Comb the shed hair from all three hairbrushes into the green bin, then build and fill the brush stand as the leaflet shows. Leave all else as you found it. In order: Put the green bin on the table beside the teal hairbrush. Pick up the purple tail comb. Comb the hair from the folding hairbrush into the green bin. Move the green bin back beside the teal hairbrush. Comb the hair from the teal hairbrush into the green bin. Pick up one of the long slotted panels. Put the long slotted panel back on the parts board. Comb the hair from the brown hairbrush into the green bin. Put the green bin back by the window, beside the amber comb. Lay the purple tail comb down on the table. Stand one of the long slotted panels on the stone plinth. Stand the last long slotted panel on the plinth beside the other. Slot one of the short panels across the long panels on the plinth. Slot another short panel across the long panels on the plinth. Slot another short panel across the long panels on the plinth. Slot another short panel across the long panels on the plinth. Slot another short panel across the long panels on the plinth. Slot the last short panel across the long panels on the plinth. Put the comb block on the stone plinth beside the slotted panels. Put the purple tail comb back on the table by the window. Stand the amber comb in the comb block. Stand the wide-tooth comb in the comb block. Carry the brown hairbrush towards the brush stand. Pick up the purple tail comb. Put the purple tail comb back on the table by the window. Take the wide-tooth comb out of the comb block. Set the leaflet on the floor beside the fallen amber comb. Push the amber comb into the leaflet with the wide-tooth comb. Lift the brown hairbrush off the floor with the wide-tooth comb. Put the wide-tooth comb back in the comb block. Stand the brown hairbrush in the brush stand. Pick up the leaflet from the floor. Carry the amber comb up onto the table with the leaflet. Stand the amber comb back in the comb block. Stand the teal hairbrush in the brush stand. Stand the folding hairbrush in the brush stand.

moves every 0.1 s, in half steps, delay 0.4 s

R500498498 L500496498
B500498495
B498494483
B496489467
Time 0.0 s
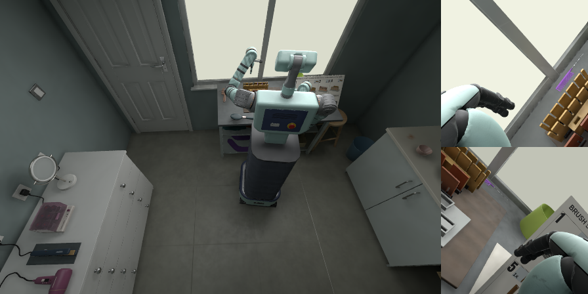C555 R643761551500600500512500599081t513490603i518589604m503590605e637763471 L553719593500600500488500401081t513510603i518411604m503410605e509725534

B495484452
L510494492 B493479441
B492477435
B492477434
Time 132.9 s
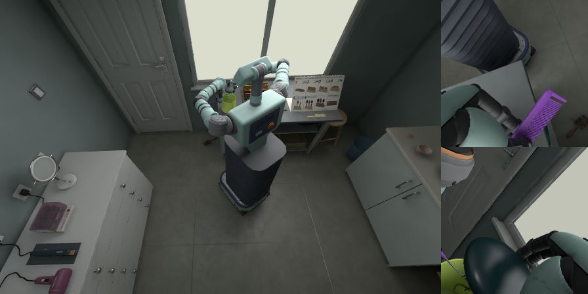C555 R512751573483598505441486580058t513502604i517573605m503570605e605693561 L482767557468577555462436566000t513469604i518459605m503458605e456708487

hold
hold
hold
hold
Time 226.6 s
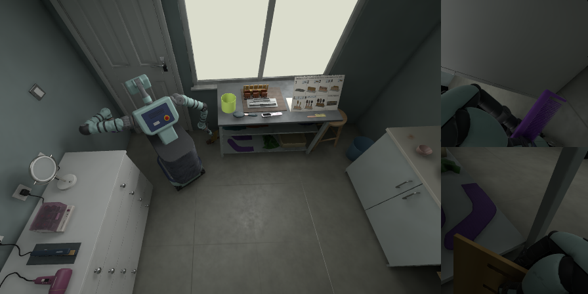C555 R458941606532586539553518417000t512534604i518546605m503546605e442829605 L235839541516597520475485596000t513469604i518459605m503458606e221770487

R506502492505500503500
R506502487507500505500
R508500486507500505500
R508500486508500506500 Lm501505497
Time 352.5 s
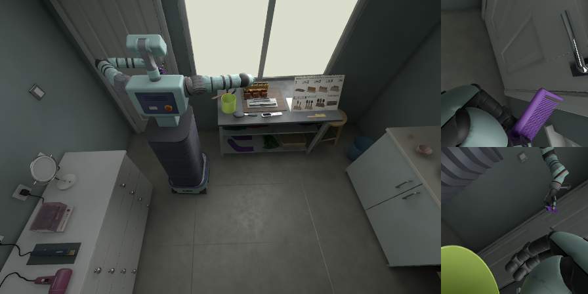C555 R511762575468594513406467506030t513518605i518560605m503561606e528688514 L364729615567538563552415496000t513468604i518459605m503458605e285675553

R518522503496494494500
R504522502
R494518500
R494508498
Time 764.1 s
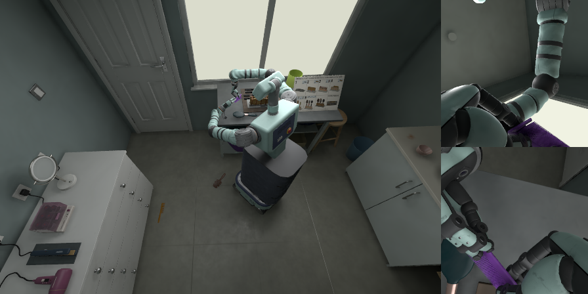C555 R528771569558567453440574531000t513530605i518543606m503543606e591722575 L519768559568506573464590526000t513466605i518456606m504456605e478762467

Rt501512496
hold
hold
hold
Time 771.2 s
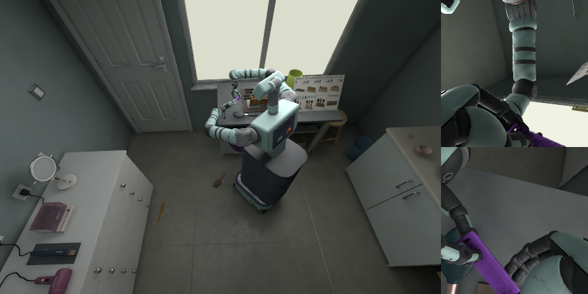C555 R528771569558567453440574531026t512520605i518558605m504559606e591722575 L521770557562515577445578529000t513464604i518454605m503454605e472756464

Li499507497m501505497
hold
R498494499
R495488503
R487480509
R480474514
R474466517
R473462522
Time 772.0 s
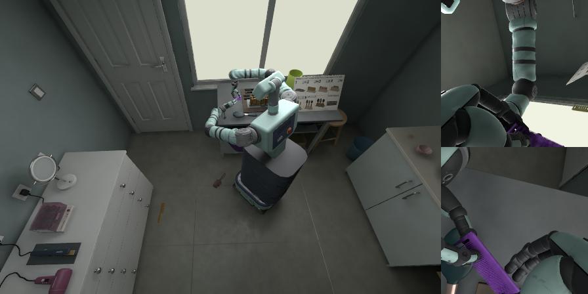C555 R527770569558567453440574531026t512520605i518558605m504559606e591721575 L521770557562515577445578529000t513465604i518454605m504454605e472756464

R477468517
R482476511
R493486505
R500492500
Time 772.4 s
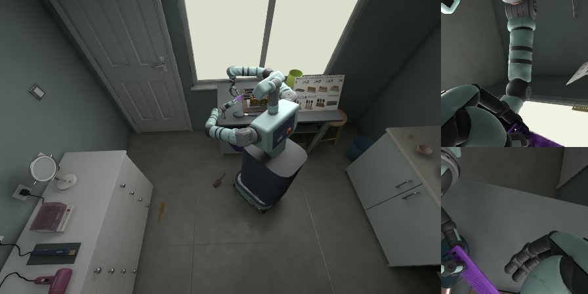C555 R522765573558567453440574531026t512520605i518558605m504559606e586719574 L521770557562515577445578529000t513465604i518454605m504454605e472756464

R501496498
hold
R503496497
R508490494500504506500
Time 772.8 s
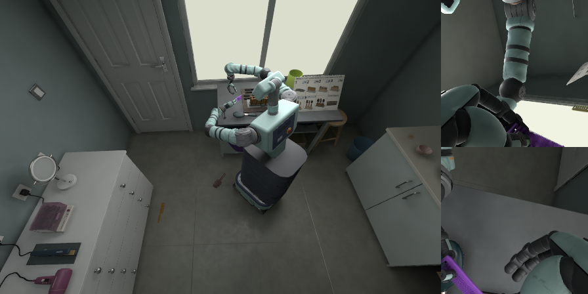C555 R519761576558567453440574531026t512520605i518558605m504559606e580717571 L521770557562515577445578529000t513465604i518454605m504454605e472756464

R515480492501510511500
R527466487501516517500
R537454482502520523500
R544446480501524527500
R548440475499528531500
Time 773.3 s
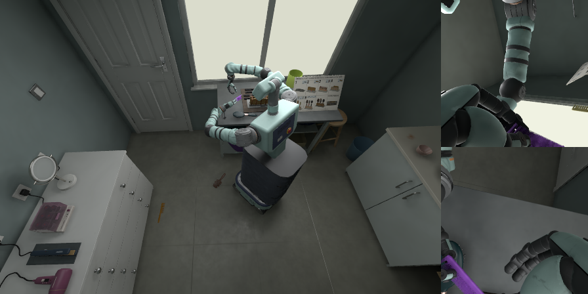C555 R520760576556568452439573532026t512520605i518558605m504559606e582716572 L521770557562515577445578529000t513465604i518454605m504454605e472756464

R552434471500530534500
R557430468500530534500 Lt502489496m500505498
R564426463501530533500
R567426460499528531500
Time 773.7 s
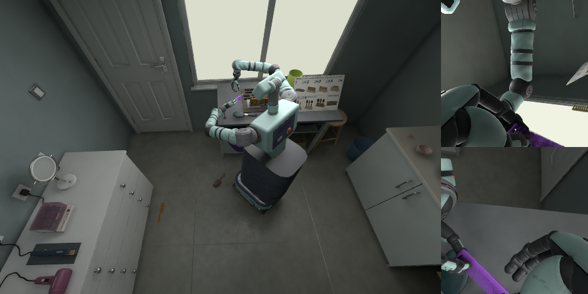C555 R526752572537576447433561542026t512520605i518558605m504559606e600713577 L521770557562515577445578529000t513465604i518454605m504454605e472756464

R561428460499526528500
R554436465499524526500
R539454473499516520500
R524470481500510513500
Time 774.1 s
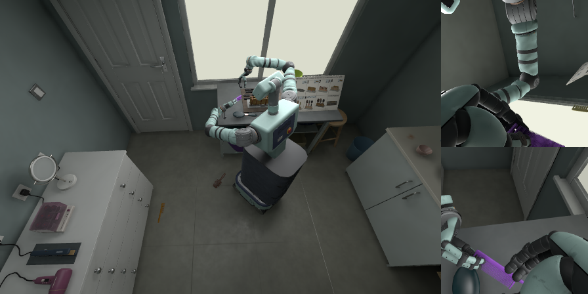C555 R537738566503582444431543559026t512520605i518558605m504559606e626707576 L522770557562515577445578529000t513465605i518454605m504454605e472756464

R511484491
hold
R500496497
hold
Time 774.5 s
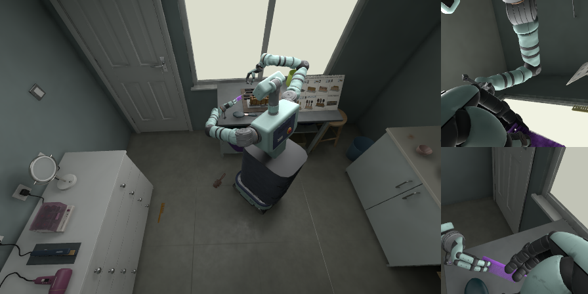C555 R548725559478581446435529570026t512520605i518558605m504559606e646701567 L522770557562515577445578529000t513465605i518454605m504454605e472756464

hold
hold
hold
R500496497
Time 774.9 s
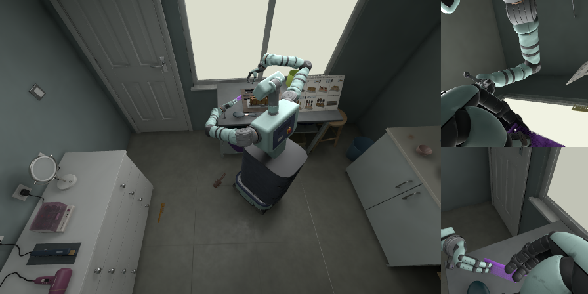C555 R549724558475580446436528571026t512520605i518558605m504559606e649700565 L521770557562515577445578529000t513465605i518454605m504454605e472756464

hold
hold
hold
R501496496
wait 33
Lt500489496
hold
hold
hold
hold
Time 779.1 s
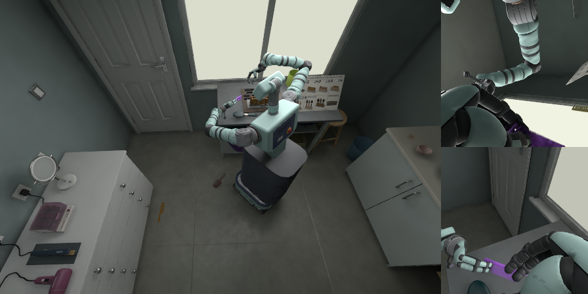C555 R550723558475580446436528571026t512520605i518558605m504559606e649700565 L522770557562515577445578529000t513465605i518454605m504454605e472756464

L489492491497500495500
L478488483492500491500
L461484474488502484500
L445480466481502479500
L435478462478502476500
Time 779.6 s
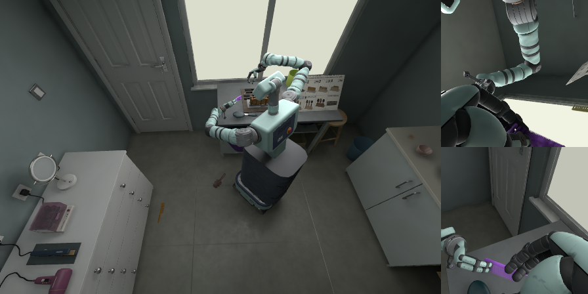C555 R550723558475580446436528571026t512520605i518558605m504559606e649700565 L521769557563515576445579529000t513465604i518454605m504454605e472756464

L432478460478502473500
L432476460478502470500
L432476460478502470500
L432476460477502472500
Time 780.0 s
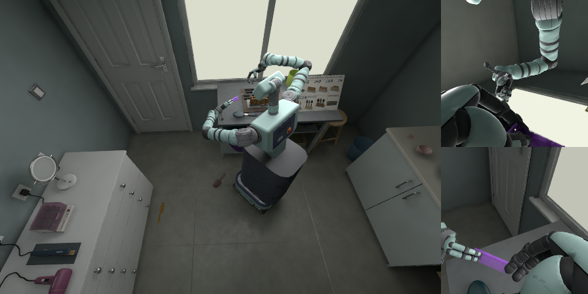C555 R550723558475580446436528571026t512520605i518558605m504559606e649700565 L511766551565516574457588519000t513465604i518454605m504454605e467755458

L432478460477502472500
L433478461478502473500
L433476461478502473500
L432476460477502472500
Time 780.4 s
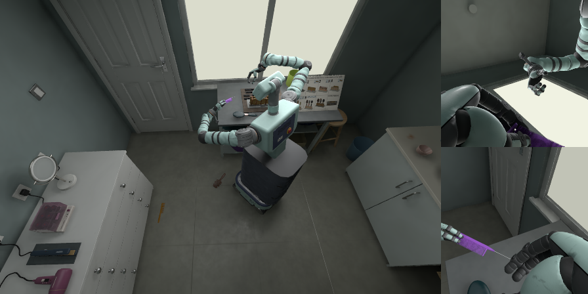C555 R550723558475580446436528571026t512520605i518558605m504559606e649700565 L496762543569515571477597503000t513465604i518454605m504454605e461754448

L432478460477502472500
L433478461478502473500
L435480462480502472500
L442492463480500472500
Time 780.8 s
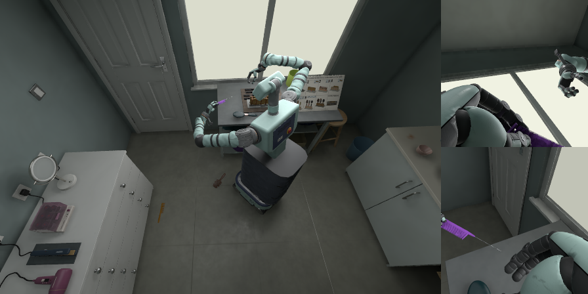C555 R550723557475580446436528571026t512520605i518558605m504559606e649700565 L481757534573513567497599485000t513465604i518454605m504454605e457750438

L452506467481498470500
L467524474485494468500
L479542479486492467500
L484550481486492467500e509528487
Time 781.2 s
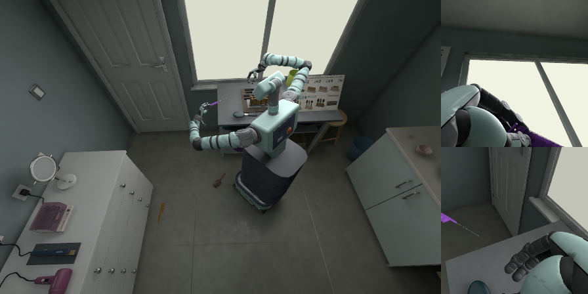C555 R550723557475580446436528571026t512520605i518558605m504559606e649700565 L466753526576508564517593468000t513465604i518454605m504454605e454746429

L487554481488492468500e509528489
L489554482488492468500
L489554482488492468500
L489554480486490467500
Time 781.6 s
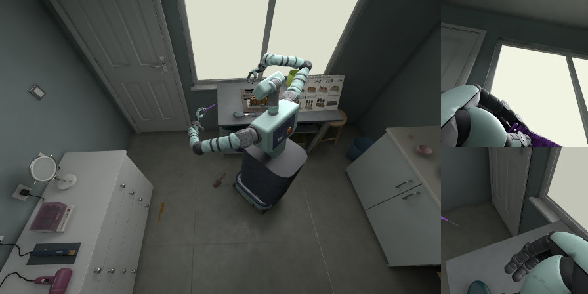C555 R550723557475580446436528571026t512520605i518558605m504559606e649700565 L459760521574498567540581458000t513465604i518454605m504454605e455749422

L489554480486490467500
L487552481488492468500
L487552481488492468500
L489554482486492467500
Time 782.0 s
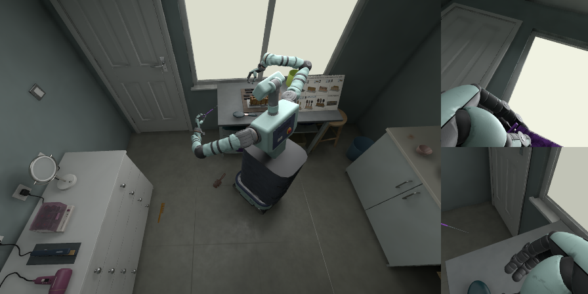C555 R549723557475580446436528571026t512520605i518558605m504559606e649700565 L455773517568487572561564454000t513465604i518454605m504454605e457755419

L489554482486492467500
L487552481486490470500
L487552481486490470500
L489552482486492467500
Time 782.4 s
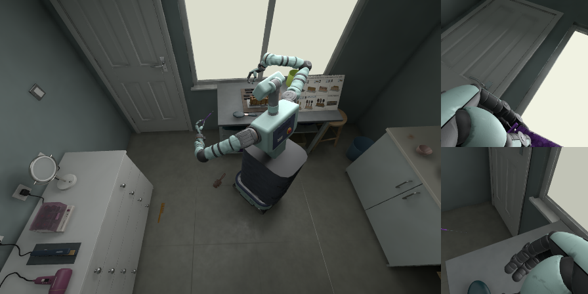C555 R549723557475580446436528571026t512520605i518558605m504559606e649700565 L452785513559478578578542453000t513465604i518454605m504454605e460761415

L489552482486492467500
L489552480486490467500
L487550481486490467500
L489550482488492468500
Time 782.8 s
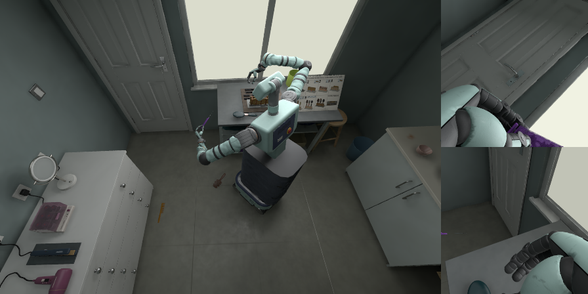C555 R550723557475580446436528571026t512520605i518558605m504559606e649700565 L449797510548473584588517456000t513465604i518454605m504454605e463766412

L489550482488492468500
L487552481485490468500
L487552481485490468500
L489550482486492467500t502490496
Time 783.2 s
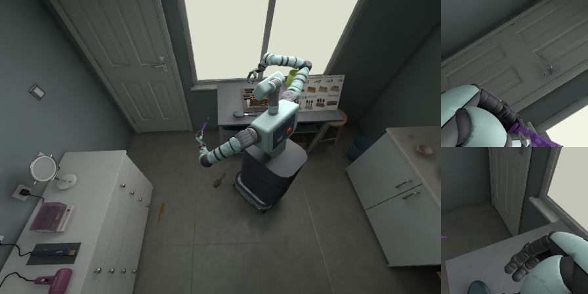C555 R550723557475580446436528571026t512520605i518558605m504559606e649700565 L445809506535471589592489461000t513465604i518454605m504454605e466769410

L489550482486492467500
L487550481486490467500
L489550482486490467500
L487548484486492470500
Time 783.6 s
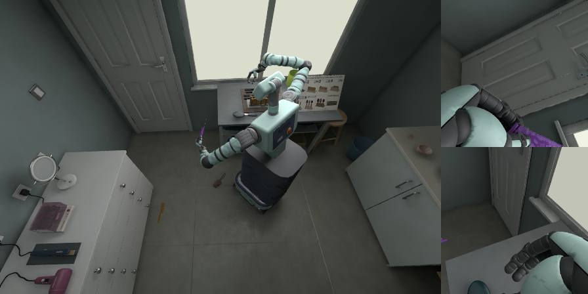C555 R549723557475580446436528571026t512520605i518558605m504559606e649700565 L442821502522474594588464469000t513465604i518454605m504454605e468772409

L489542485487492473500
L492532488490494478500e497498513
L494520492493496486500
hold
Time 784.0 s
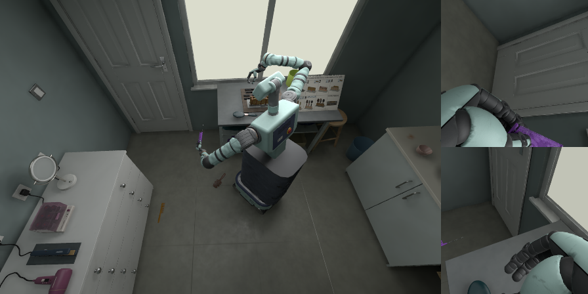C555 R549723557475580446436528571026t512520605i518558605m504559606e649700565 L439833498510479597577440479000t513465604i518454605m504454605e469773409

L501500498498500499500
hold
hold
hold
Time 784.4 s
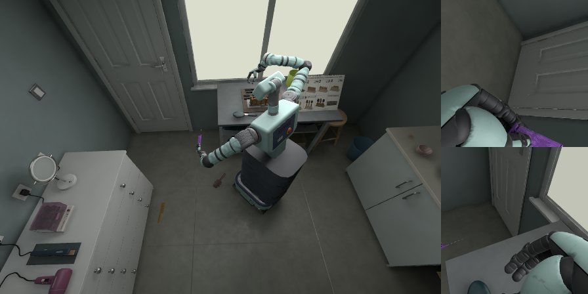C555 R549723557475580446436528571026t512520605i518558605m504559606e649700565 L436840496503484599569429486000t513465604i518454605m504454605e468773411

hold
hold
L502494501
Lt500490497
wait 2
L501506493500496497500
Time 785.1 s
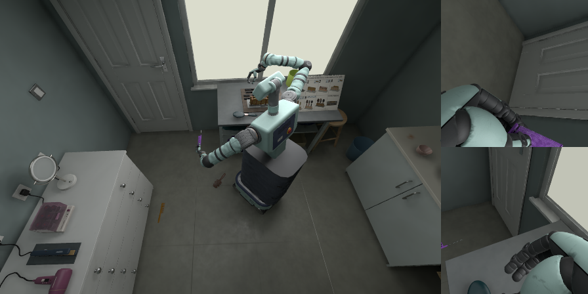C555 R549723557475580446436528571026t512520605i518558605m504559606e649700565 L437841496503485599569428487000t513465604i518454605m504454605e468773411

L502516486497490495500
L503528479491484492500
L504540471488478490500
L506546466486474488500
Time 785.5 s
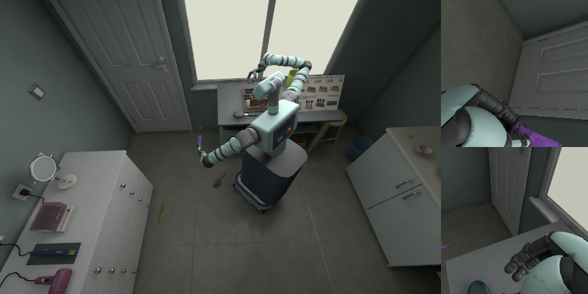C555 R549723557475580446436528571026t512520605i518558605m504559606e649700565 L436840497503485599568428487000t513465605i518454605m504454605e468773411

L506550463485472487500
L505552464485472484500
L502552464485472484500
L505552464485472487500
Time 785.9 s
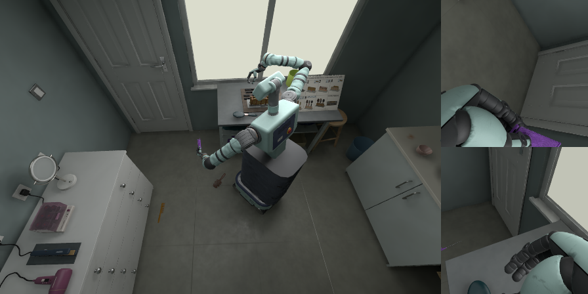C555 R550723557475580446436528571026t512520605i518558605m504559606e649700565 L436849491489492599564423501000t513465605i518454605m504454605e471776409

L503552463485472487500
L502552464483472486500
L505550467483472486500
L508542472483476486500
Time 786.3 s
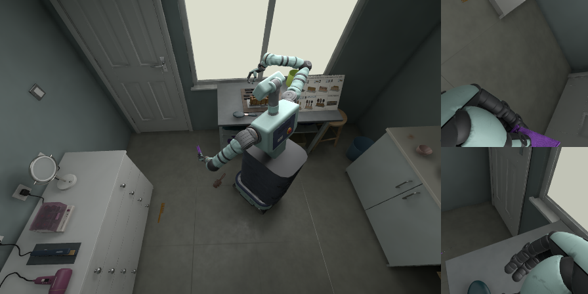C555 R550723557475580446436528571026t512520605i518558605m504559606e649700565 L436861483468505595553418522000t513465605i518454605m504454605e476781408

L516532479481480486500
L531518492475486483500
L541506501473492482500
L544498507472498481500
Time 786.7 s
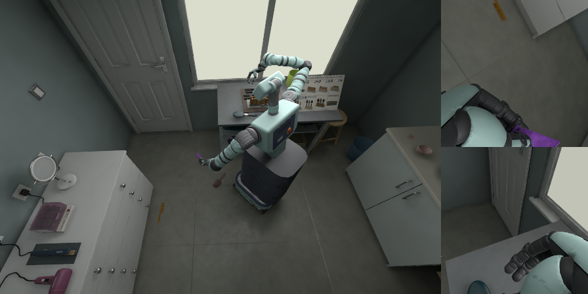C555 R550723557475580446436528571026t512520605i518558605m504559606e649700565 L437873475451520585537417542000t513465605i518454605m504454605e481785410

L547492509470500479500
L550492509470500479500
L549492511470500482500
L548494512470500482500e490492536
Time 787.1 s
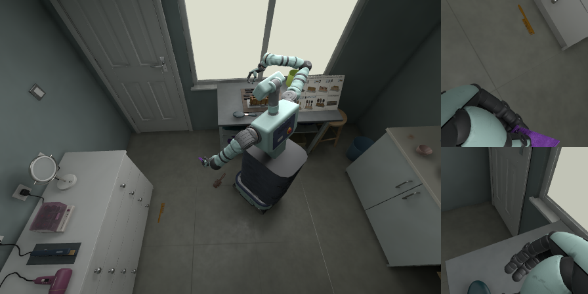C555 R550723557475580446436528571026t512520605i518558605m504559606e649700565 L444878474448541575523423559000t513465605i518454605m504454605e480785413

L548494512470500479500t501489496
L548492512470500479500
L548492512472500481500
L546494511473500482500
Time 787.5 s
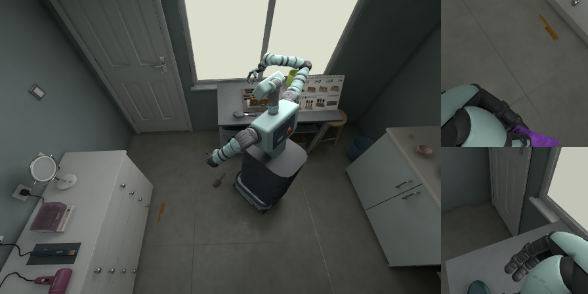C555 R550723557475580446436528571026t512520605i518558605m504559606e649700565 L455878475455564563512435575000t513465605i518454605m504455605e477783416

L541494511475500483500
L530494508479502487500
L519496506487500491500
L510496501
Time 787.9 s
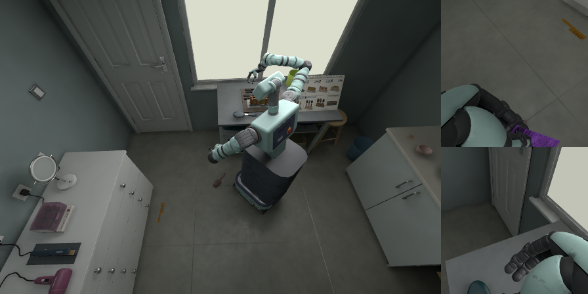C555 R550723558475580446436528571026t512520605i518558605m504559606e649700565 L465878477465580549504449586000t513465605i518454605m504454605e476782424

L503496500
hold
hold
hold
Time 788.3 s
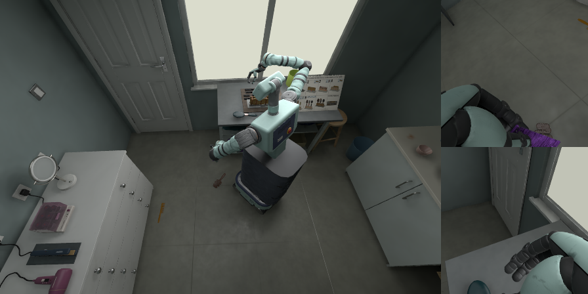C555 R550723558475580446436528571026t512520605i518558605m504559606e649700565 L472878479474590536500463593000t513465605i518454605m504454605e478783431

hold
hold
L498498499
hold
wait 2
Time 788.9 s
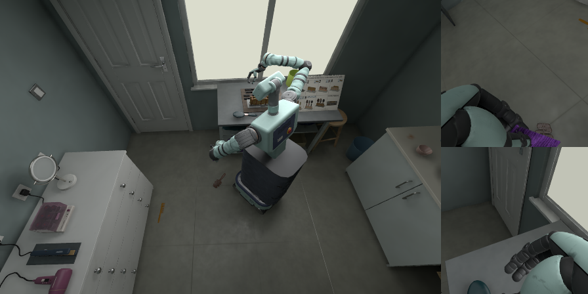C555 R550723558475580446436528571026t512520605i518558605m504559606e649700565 L472878479474590536500463593000t513465605i518454605m504454605e479783431

B499502500
B496509500
B491520499
B487530498
B483539497
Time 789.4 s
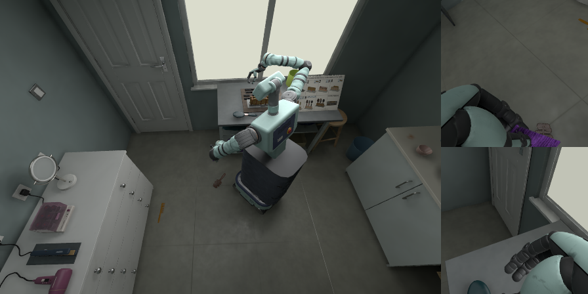C555 R550723558475580446436528571026t512520605i518558605m504559606e649700565 L472878479474590536500463593000t513465605i518454605m504454605e479783431

L500498494 B480546497
B477552497
B475556497
B474559496
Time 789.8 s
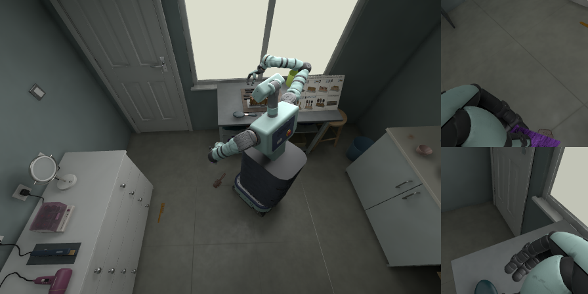C555 R547724550474580446436528572026t512520605i518558605m504559606e645700557 L469878471474590535500463593000t513465605i518454605m504454605e475783423

B473560496
B474559496
B476556497
R500498500 B478551497
